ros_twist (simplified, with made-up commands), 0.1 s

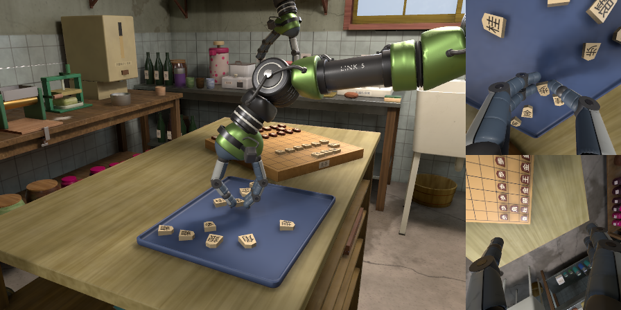R 745 -199 250, 26 0 -96, 96 -11 26, 126, tips 0 -75 146, 12 74 147, -12 74 147. L 487 361 32, -2 1 -100, 69 72 -1, 13, tips 0 15 145, 12 -13 146, -12 -17 147. Base. Camera 81 911 349, 58 -75 -31, -79 -61 -1

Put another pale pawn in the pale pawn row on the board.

right_twist: {linear: {x: 0.000, y: 0.000, z: 0.000}, angular: {x: 0.00, y: 0.00, z: 0.00}}
right_gripper: {position: 0.126}
right_thumb: {thumb_x: 0.000, thumb_y: 0.000, thumb_z: 0.000}
right_index: {index_x: 0.000, index_y: 0.000, index_z: 0.000}
right_middle: {middle_x: 0.000, middle_y: 0.000, middle_z: 0.000}
left_twist: {linear: {x: 0.039, y: -0.117, z: 0.052}, angular: {x: -0.09, y: 0.03, z: 0.04}}
left_gripper: {position: 0.009}
left_thumb: {thumb_x: 0.000, thumb_y: 0.000, thumb_z: 0.000}
left_index: {index_x: 0.000, index_y: 0.000, index_z: 0.000}
left_middle: {middle_x: 0.000, middle_y: 0.000, middle_z: 0.000}
cmd_vel: {linear: {x: 0.000, y: 0.000}, angular: {z: 0.00}}
